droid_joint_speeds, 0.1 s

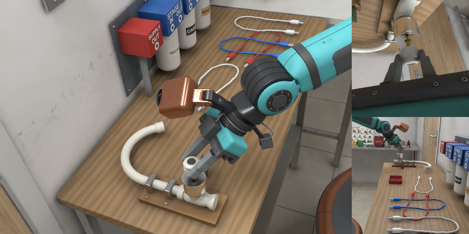R joints -51 -12 121 -1 25 1, 453 480 139, 46 55 -70, -77 63 0, 34. Camera 104 885 755, 50 -55 -67, -80 -59 -11

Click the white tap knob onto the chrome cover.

[0.01, 0.01, 0.01, 0.01, -0.03, -0.02, 0.99]
